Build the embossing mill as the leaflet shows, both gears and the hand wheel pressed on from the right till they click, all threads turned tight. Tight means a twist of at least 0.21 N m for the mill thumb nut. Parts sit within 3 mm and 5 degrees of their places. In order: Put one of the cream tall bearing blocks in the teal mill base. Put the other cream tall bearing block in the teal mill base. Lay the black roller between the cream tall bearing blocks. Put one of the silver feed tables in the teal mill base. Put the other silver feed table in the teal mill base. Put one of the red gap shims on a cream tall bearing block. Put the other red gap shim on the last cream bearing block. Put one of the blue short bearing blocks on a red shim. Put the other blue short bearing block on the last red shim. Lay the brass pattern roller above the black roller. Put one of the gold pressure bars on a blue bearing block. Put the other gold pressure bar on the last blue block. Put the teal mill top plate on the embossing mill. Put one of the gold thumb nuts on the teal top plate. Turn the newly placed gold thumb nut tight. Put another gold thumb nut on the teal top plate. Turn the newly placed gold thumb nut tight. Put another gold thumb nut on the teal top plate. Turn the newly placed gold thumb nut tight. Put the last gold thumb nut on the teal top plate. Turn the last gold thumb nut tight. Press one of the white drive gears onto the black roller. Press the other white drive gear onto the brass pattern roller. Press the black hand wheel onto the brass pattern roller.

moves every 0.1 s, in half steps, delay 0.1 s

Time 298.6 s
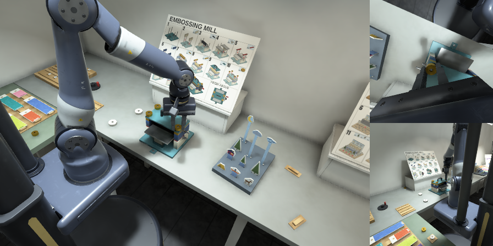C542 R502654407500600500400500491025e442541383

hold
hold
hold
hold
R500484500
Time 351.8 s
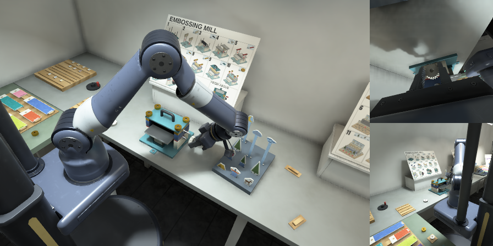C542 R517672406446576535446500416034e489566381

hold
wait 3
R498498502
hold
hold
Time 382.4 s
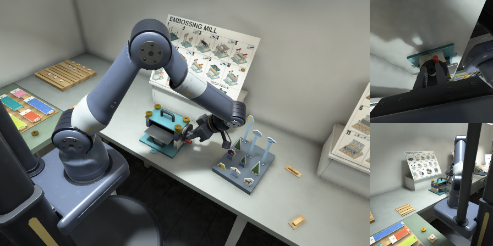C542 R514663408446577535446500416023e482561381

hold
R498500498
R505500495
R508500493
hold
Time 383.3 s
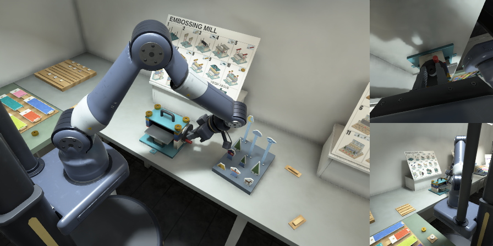C542 R514663407445577534446499416029e483561381

R498498500
hold
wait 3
R505490497
R512478490
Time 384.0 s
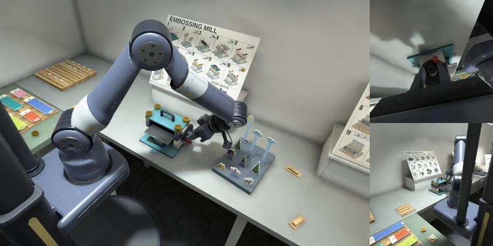C542 R515663407446577534446499416032e483561381

R522460484
R531444480
R534430477
R534426477
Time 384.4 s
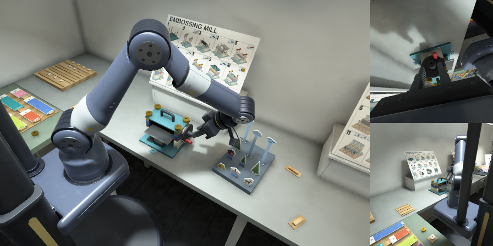C542 R519655404446577534446499416032e482560380

R531428480
R526434483
R517450487
R509468494
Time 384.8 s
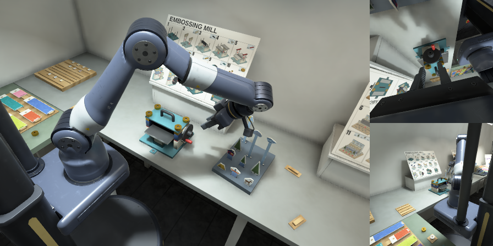C542 R527639400446577534446499416032e481559377

R503484497
R500496498
hold
hold
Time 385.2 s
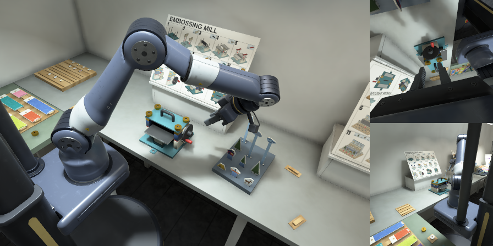C542 R528635399446577534446499416032e481559377

hold
hold
hold
hold
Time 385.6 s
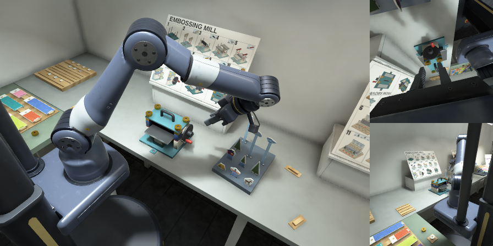C542 R528635399446577534446499416032e481559377

hold
hold
hold
hold
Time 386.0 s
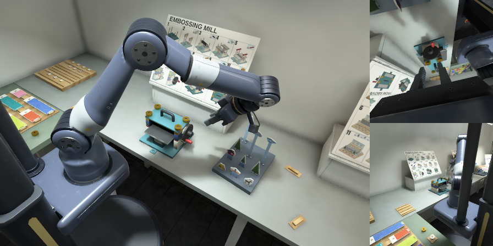C542 R528635399446577534446499416032e481559377

done
